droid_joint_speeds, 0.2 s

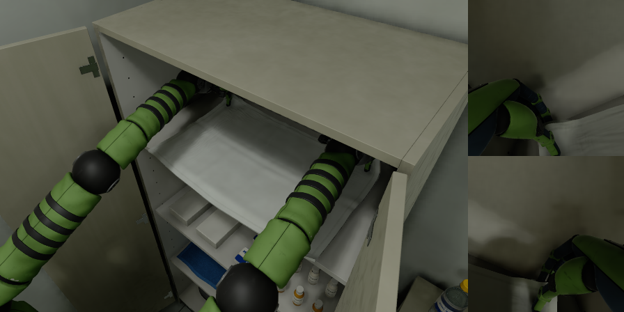R joints -7 54 -1 37 -47 34 31, 966 -253 1254, 40 -7 -91, 90 -16 41, 24, tips 15 22 147, 23 61 144, 6 61 144. L joints -25 61 -66 42 41 30 -7, 957 270 1256, 41 7 -91, -90 -16 -41, 25, tips 15 -21 147, 23 -61 144, 6 -61 144. Torso joints 535. Camera 209 -428 1924, 54 50 -68, 66 -75 -3

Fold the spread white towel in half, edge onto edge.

[-0.16, -0.18, -0.39, 0.40, -0.28, -0.52, 0.55, 0.75, 0.000, -0.014, 0.000, 0.000, 0.013, 0.000, 0.001, 0.013, 0.001, -0.09, -0.08, 0.08, 0.21, 0.05, -0.45, -0.15, 0.75, 0.000, 0.010, 0.000, 0.000, -0.010, 0.000, 0.000, -0.008, 0.000, 0.000]
